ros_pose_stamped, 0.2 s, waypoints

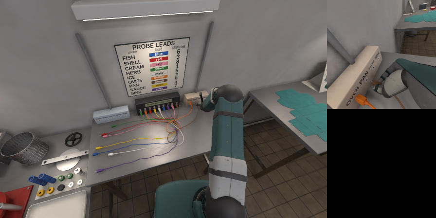R 753 -112 895, 59 48 -65, 34 -88 -34, 1, tips 19 36 124, 16 59 124, 6 45 62. Base. Head 0 48. Camera 19 172 1661, 67 -1 -74, -1 -100 0
pose: {position: {x: 0.7527, y: -0.1122, z: 0.8949}, orientation: {x: -0.902, y: -0.099, z: -0.353, w: 0.227}}
gripper: {position: 0.0008}
thumb: {thumb_x: 0.0189, thumb_y: 0.0359, thumb_z: 0.1239}
index: {index_x: 0.0158, index_y: 0.0585, index_z: 0.1244}
middle: {middle_x: 0.0064, middle_y: 0.0449, middle_z: 0.0619}
base: {forward: 0.0000, left: 0.0000, turn_left: 0.000}
head: {pan: -0.009, tilt: 0.839}

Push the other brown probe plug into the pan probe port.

pose: {position: {x: 0.7548, y: -0.1132, z: 0.8949}, orientation: {x: -0.903, y: -0.087, z: -0.352, w: 0.232}}
gripper: {position: 0.0000}
thumb: {thumb_x: 0.0197, thumb_y: 0.0483, thumb_z: 0.1198}
index: {index_x: 0.0185, index_y: 0.0465, index_z: 0.1193}
middle: {middle_x: 0.0064, middle_y: 0.0447, middle_z: 0.0625}
head: {pan: -0.009, tilt: 0.837}
